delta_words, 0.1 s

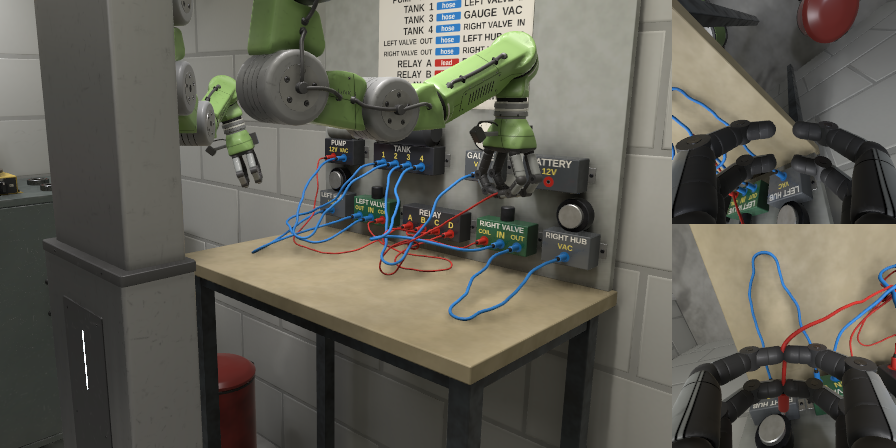R 315 205 1151, 0 100 0, -53 0 85, 0, tips 18 -7 129, 18 7 129, -18 6 129, -18 -9 129. L -220 261 1674, 29 96 2, -6 0 100, 14, tips 19 15 130, 18 -15 130, -18 -15 130, -18 15 130. Base. Camera 395, 0 21 98, 100 0 0

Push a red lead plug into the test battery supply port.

R right 26 up 14 away 14 ccw 9 open 1t500514491i500477483m500477484r500522485 L right 0 close 1t500500500i500500500m500500500r500500500
